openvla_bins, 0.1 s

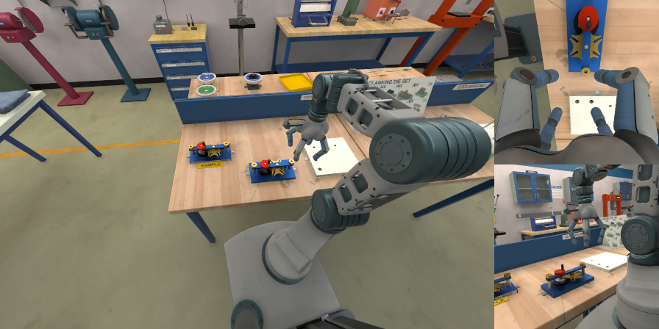R 227 -61 668, -1 60 80, 62 -63 47, 90, tips 0 -55 157, 55 0 157, 0 54 157, -55 0 157. Base. Camera 683, 0 -60 -80

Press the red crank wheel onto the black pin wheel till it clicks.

129 128 127 128 128 128 144 128 128 128 128 128 128 128 128 128 128 128 128 128 128 128
